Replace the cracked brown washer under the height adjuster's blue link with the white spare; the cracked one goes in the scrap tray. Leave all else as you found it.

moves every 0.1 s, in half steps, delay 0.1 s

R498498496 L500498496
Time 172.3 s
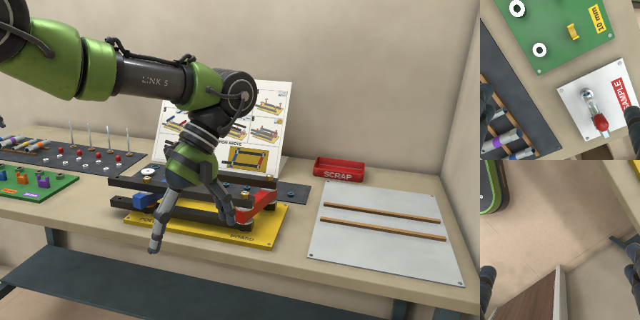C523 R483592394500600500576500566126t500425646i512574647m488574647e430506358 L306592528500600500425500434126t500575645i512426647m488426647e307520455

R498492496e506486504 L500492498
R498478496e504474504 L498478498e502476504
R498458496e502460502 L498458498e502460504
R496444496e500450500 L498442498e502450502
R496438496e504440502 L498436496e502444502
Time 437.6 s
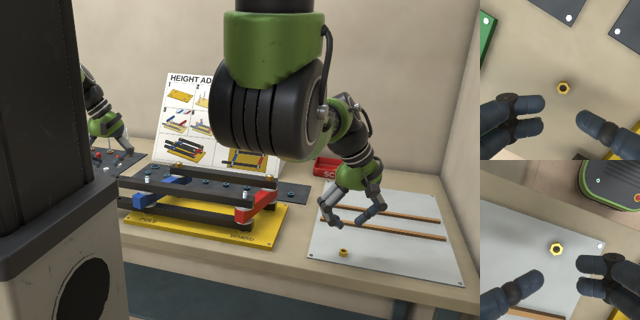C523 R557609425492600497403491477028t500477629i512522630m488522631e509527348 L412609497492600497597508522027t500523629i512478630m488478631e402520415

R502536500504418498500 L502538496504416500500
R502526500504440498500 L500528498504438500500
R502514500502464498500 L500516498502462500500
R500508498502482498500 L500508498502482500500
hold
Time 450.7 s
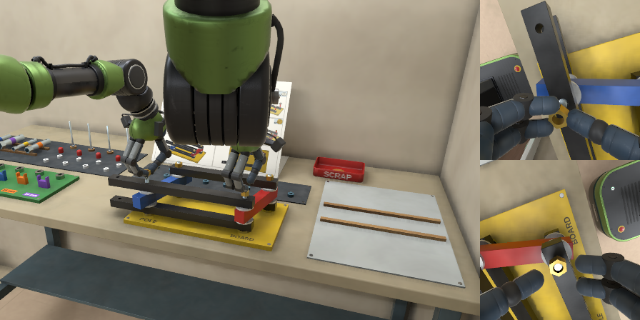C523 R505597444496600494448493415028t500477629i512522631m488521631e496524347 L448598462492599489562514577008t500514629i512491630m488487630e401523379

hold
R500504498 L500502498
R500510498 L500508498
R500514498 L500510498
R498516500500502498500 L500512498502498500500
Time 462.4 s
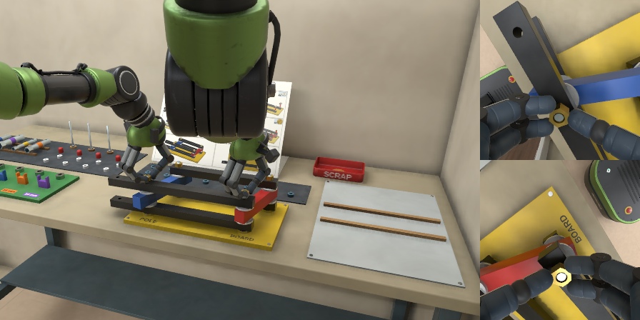C523 R505601444495600495427493432011t500484630i512512631m488512631e495523351 L448601462495600496575507565010t500516630i512488631m488488631e400524377

Rt500508496i500498498m500499498 Li500499500m500505500
Rt500512494i500496497m500497497 Lm500506500
Rt500511493i500494496m500494496 Lt500498499i500502500m500502499
Rt500510495i500493497 Lt500494497i500505498m500504497
Ri500493496 Lt500492496i500506497m500505496
R498498498500506500500m500493497 L500498500500506500500m500505496
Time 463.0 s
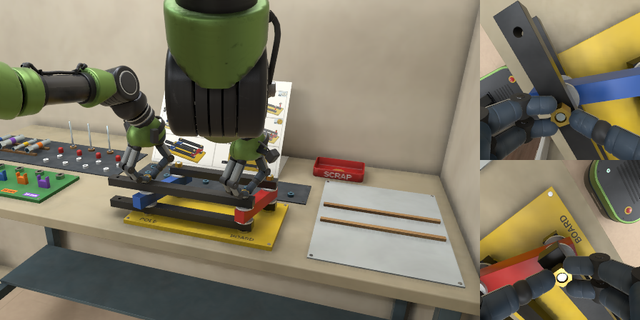C523 R505601444495600495427493432008t500487628i512512630m488512630e495523351 L448601462495600495575507565009t500516629i512489631m488492631e400524377

R498498498500518500500 L500498500500518500500i500506497m500506496
R498498498500540500500 L500498500500540500500
R498500498500568500500 L500498498500568500500
R500500498500592498500 L500498498500592500500t500493496
R500498498500606498500 L500498498500606500500t500492496i500507497m500507496
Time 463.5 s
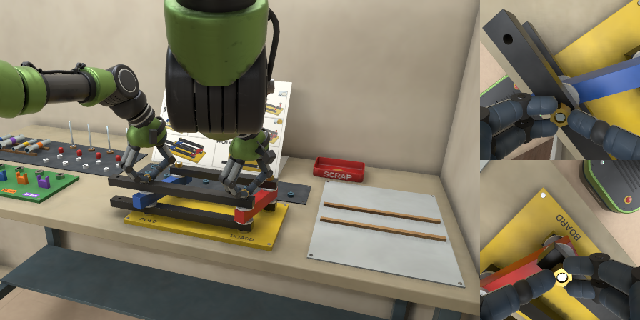C523 R505601444494600496416492447008t500487629i512511630m488512630e495522353 L448602462494600496586507550008t500515629i512489630m488492631e400523379

R498498498500610498500 L500498500500610498500t500491495i500508496m500508495
R498498498500612498500 L500498500500612498500
R500498498500612498500 L502498498500612498500
R500498498500614498500 L502498498498612498500
R500498498500614500500 L502498498498612500500
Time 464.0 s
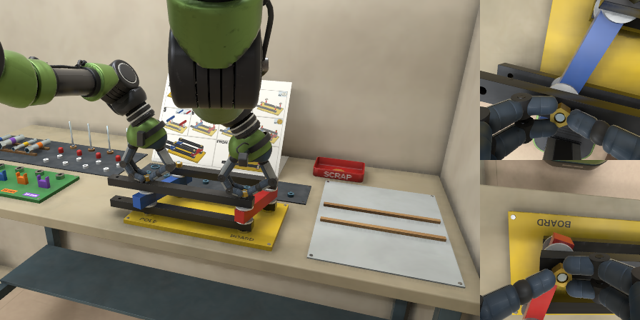C523 R505601444493600502402492520008t500487629i512511630m488512630e494518364 L448602462492600503597508476007t500515628i512489631m488492631e402520388

R500498498498612500500 L500498498498612500500
R500498498498612500500 L500498496498612500500
R500498498498612500500 L500498496498612500500
R500498498498614500500 L500498496498614502500
R500498498498612502500 L500498496498614502500
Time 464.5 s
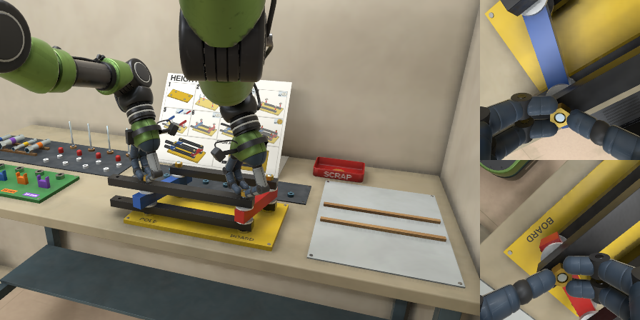C523 R505601444497600507446492584008t500487629i512511630m488512630e496512375 L448602462497600507551508414007t500515628i512489631m488492631e408515399

R500498496498612502500 L500498496498612502500
R500498496500612502500 L500498496498612502500i500509495
R500498496500614502500 L500498496498612502500
R500498496500612502500 L498498496500612502500
R500498496500612502500 L498498494500612502500
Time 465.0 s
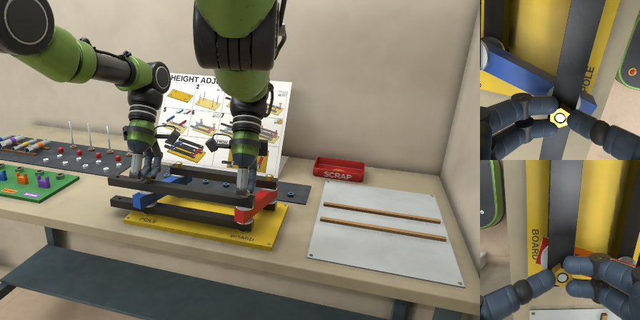C523 R505601445502600508522492597007t500488629i512511630m488512630e500510378 L448602462503600507474508404007t500515628i512490630m488492631e414510405

R500498498500612502500 L498498496500614504500
R500498498500612502500t500508496m500492496 L498498496500614504500
R500498498500612502500 L498498496500612504500
R500498498502612502500 L498498496502612502500
R500498498502612502500 L498498496502612502500
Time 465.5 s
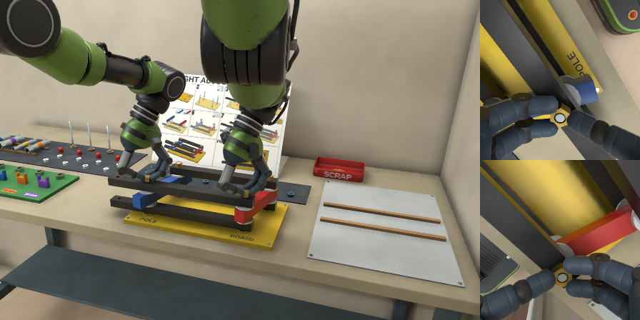C523 R505601445507600504585492553007t500487629i512511630m488512630e503514371 L448602462507600503413508451007t500515628i512489630m488492631e417511401

R498500498502614502500 L496498496502612502500
R498500498502614502500 L496498498500612502500
R500500498502612500500 L498498498500612502500
R500498498502612500500 L498498498502612502500
R500498498502612500500 L498498498502612502500
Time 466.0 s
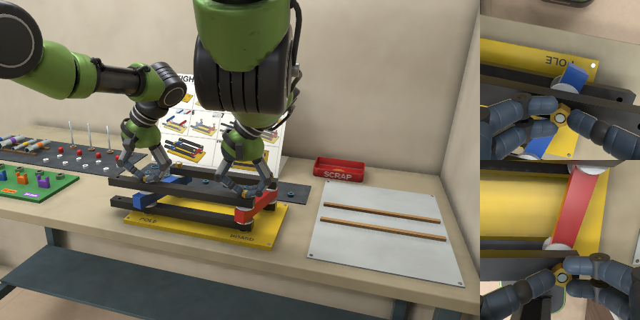C523 R505602444508600498598492484008t500487629i512511630m488512630e502520360 L448602462508600498402508520007t500515628i512489630m488492631e414517391

R500498498502612500500 L498498498502612500500t500493497i500508495
R500498498504612500500 L498498498502612500500i500509495
R500500498504612500500 L498498498502612500500t500492496i500509494
R500498498504600500500 L498498498502598500500
R500498498504576498500 L498498500504576500500
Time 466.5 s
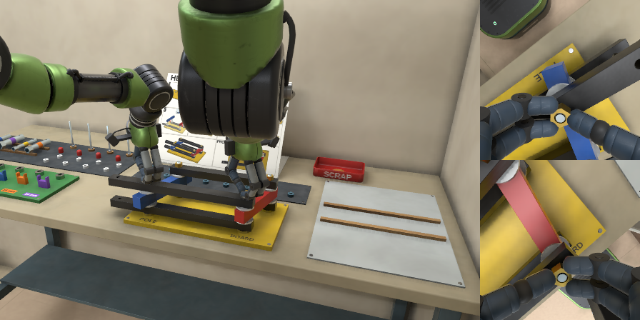C523 R505602444503600493550492414008t500487629i512511630m488512630e499523350 L448602462503600493453508588007t500515629i512490630m488492631e407522381

R500498498502546498500t500504498i500496498m500496498 L498496500502546500500t500496498i500505497m500504497
R500496498502520498500t500500499i500499500m500499500 L498496498502520500500t500500501i500501500m500501500
R500496498502504498500t500498500i500502500m500501500 L498494498502504500500t500502500i500499500m500499500
Rt500497500i500503500m500503500 Lt500503500i500497500m500497500
Rt500497500i500505500m500505500 Lt500504499i500496499m500496499
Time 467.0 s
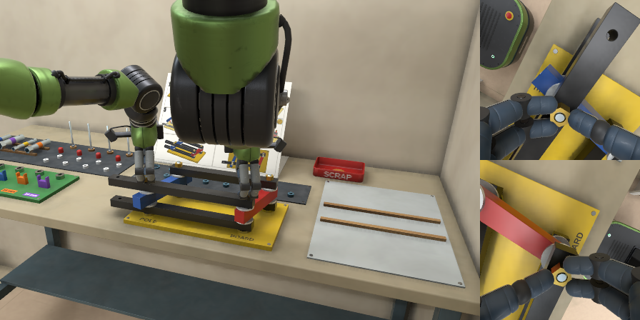C523 R505601444501600493519493402010t500485629i512512631m488512631e498524347 L448602462501600493485507599009t500516630i512489631m488491632e404523378

Rt500493500i500509500m500509500 L500498498t500508500i500490500m500487499
Rt500492500 Lt500505500i500491500m500486499
Rt500495500 Lm500490499
Lm500497500
R498498498500498500500 L498498498500498500500
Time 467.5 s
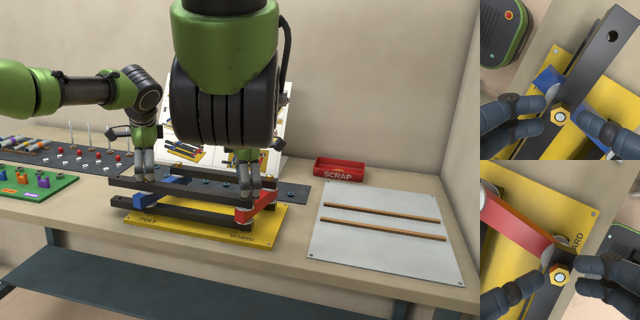C523 R505601444502600494519493402027t500477629i512521631m488521631e498524347 L448601462501600494485506599028t500523629i512479631m488477630e404523378

R498498498500486500500 L498498500500486500500
R498496500500470500500 L498498500500468498500m500501500
R500496500500438500500 L500498500500438498500
R500498500498408500500 L498498498500408500500
R498498500500386500500 L498496500500388500500
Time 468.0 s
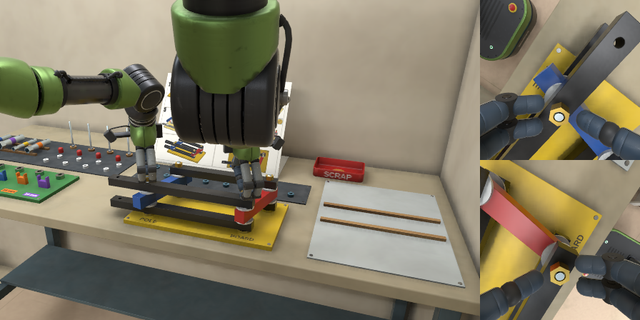C523 R505601444503600494534493406028t500477629i512522631m488522631e498524348 L448601462503600494469507595028t500523629i512478631m488478630e405523379

R498498500500378502500 L498496500500378502500
R498496500502376502500 L498498500500374502500
R498496500500374502500 L498498498500374502500
R496498498500374502500 L498498498500374502500
R498498498500374502500 L496496498500374502500
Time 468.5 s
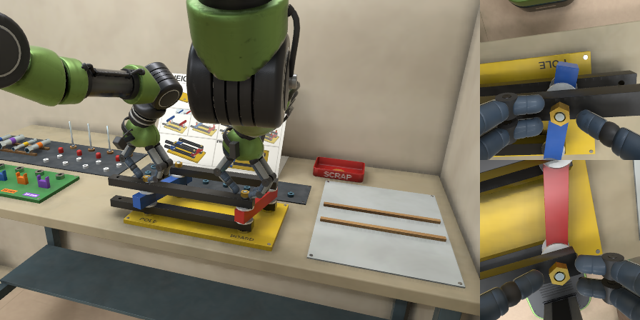C523 R505601444508600498592492463028t500477629i512522631m488522631e501521357 L448601462507600497409507541028t500523629i512478631m488478630e412518389

R498498498500374502500 L496496498500374500500
R498496498498374500500 L496498498500374500500
R498496498498374500500 L498498496498374500500
R498496496498374500500 L498498496498374500500
R498498496498374500500 L498496496498374500500
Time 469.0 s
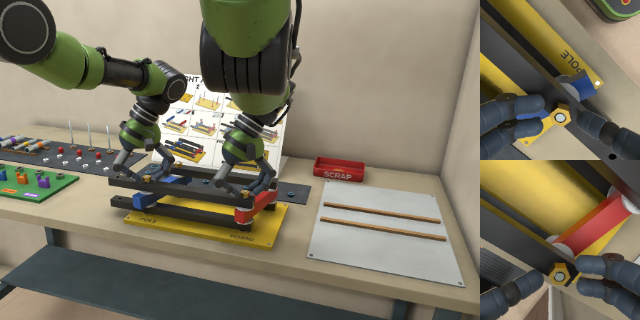C523 R506601444507600504587492549028t500477629i512522631m488522631e503515370 L448601462507600504412508454028t500523629i512478631m488478630e417512400

R498498496498376500500 L498498498498374500500
R498498498498376500500 L498496498498374500500
R498496498498376500500 L498498498498374500500
R498496498498374498500 L498498496500374500500
R500498496498374498500 L498498496500374500500
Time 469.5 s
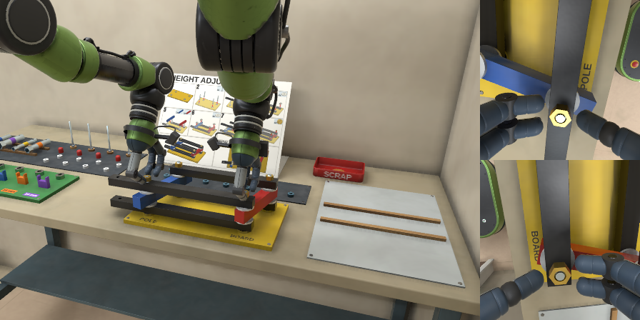C523 R506601444502600508525492596028t500477629i512522631m488522631e500510378 L448601462502600507472508404028t500523629i512478631m488478630e414510404

R500498496498374498500 L500498496500374498500
R500498496500374498500 L500498496500372498500
R500498496500374498500 L500498496500372498500
R500498496500374498500 L498498498500374498500
R500498498498374498500 L500498498500374498500
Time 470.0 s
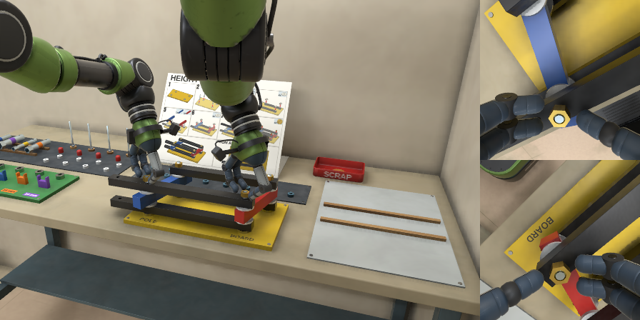C523 R506601444495600506433492574028t500477629i512522631m488522631e496513373 L448602462494600506565508424028t500523629i512478631m488478630e407516397

R500498498500374498500 L500498498500374498500
R500500498500374498500 L500498498500374498500
R498500496500374498500 L498500498502374498500
R498500496500374498500 L498500496502374498500
R498500496502380498500 L500500496502378498500
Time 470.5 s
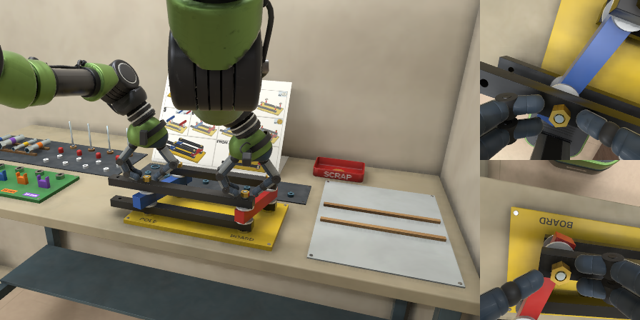C523 R505601445493600500400493503028t500477629i512522631m488522631e494520361 L448601462492600500600508495028t500523629i512478631m488478630e402521385

R500500498502402498500 L502498498502402498500
R502498498502430498500t500504500i500496500m500496500 L502498498502430498500t500496500i500504500m500504500
R502498498502460500500t500505500i500495500m500495500 L502498500502460498500i500505500m500505500
R500498500502480500500t500505500i500495500m500495500 L500500498502480500500t500496500i500505500m500505500
R500500498t500505500i500495500m500495500 Lt500496500i500505500m500505500
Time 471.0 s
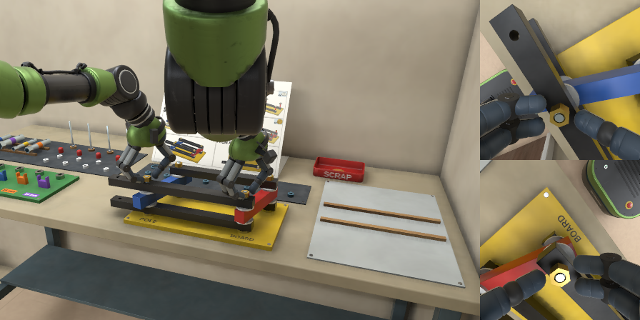C523 R505601444495600495424493435023t500480629i512519631m488519631e495523352 L448602462495600495577507563023t500521629i512480631m488481630e400524378

Rt500505500i500495500m500495500 Lt500496500i500505500m500505500
Rt500505500i500495500m500495500 Lt500496500i500505500m500505500
Rt500503500i500495500m500495500 Lt500496500i500505500m500505500
Rt500499500i500495500m500495500 Lt500501500i500505500m500505500
Rt500503498i500499499m500499499 Lt500501500i500505500m500499500
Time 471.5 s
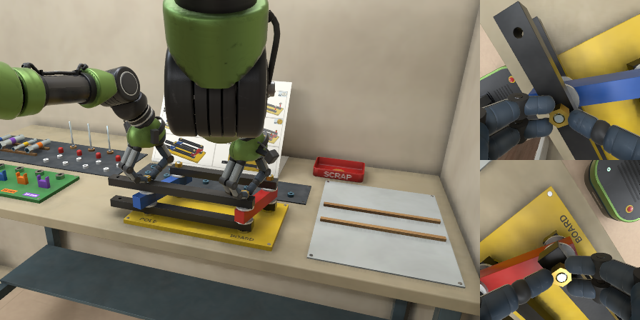C523 R505602444495600496426494433010t500485630i512513631m488513631e495523351 L448602462495600496575507566011t500515629i512487631m488487631e400524377

Rt500507495i500497497m500497497 Li500506500m500499500
Rt500511493i500495496m500495496 Li500506500
Rt500511494i500494496m500494496 Lt500498499i500502499m500502499
Rt500510495 Lt500494497i500503497m500505498
Rt500509495 Lt500492496i500504496m500507497
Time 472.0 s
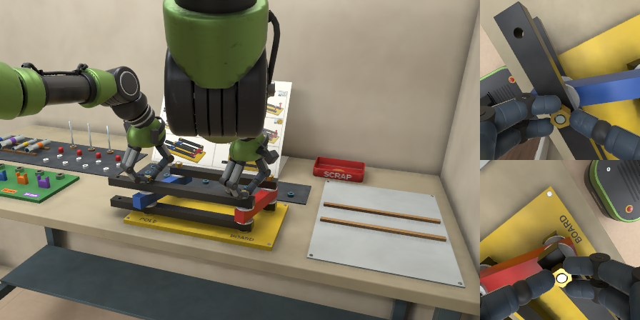C523 R505602444495600496426494433008t500487628i512512630m488512630e495523351 L448602462495600496575507566009t500517629i512492632m488488631e400524377

R498496498500502500500i500493496 L500498498500502500500i500505496m500506497
R498498498500512500500m500493496 L500498498500512500500i500506496
R498498498500528500500 L500498498500526500500
R500498498500556500500 L500498498500556500500
R500498498500582500500 L500498498500582500500
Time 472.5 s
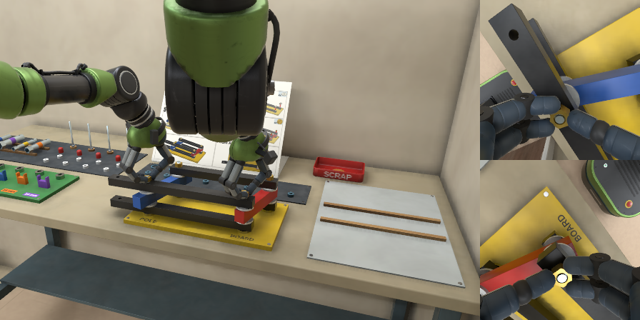C523 R505602444494600496420493440008t500487628i512512630m488512630e495523352 L448602462494600496580507559008t500515629i512491631m488489630e400524378

R500498498500600500500 L500498498500600500500
R500498498500608498500 L500498498500608498500
R500498498500610498500 L500498498500612498500
R500496498500612498500 L500498498500612498500t500493496i500507496m500507497
R500496498500612498500 L502498498498612498500t500492496
